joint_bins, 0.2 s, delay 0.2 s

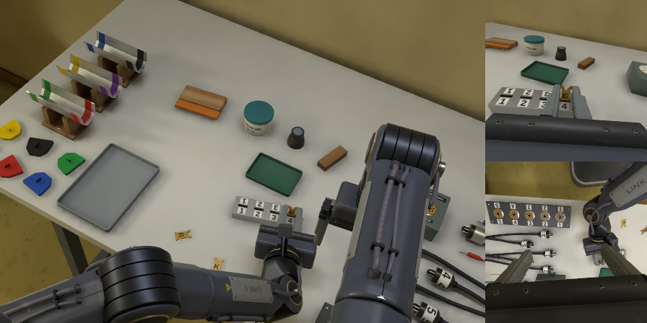R joints 6 10 7 82 -21 89 2, 430 -314 271, 0 0 -100, 0 100 0, 110. L joints -60 83 -19 69 -95 55 -44, 597 -188 51, 96 14 -26, 15 -99 1, 18. Torso joints 480. Camera -21 -249 989, 59 17 -79, 35 -94 6

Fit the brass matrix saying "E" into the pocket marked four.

128 128 128 128 128 128 128 255 128 129 128 127 128 128 129 31 128
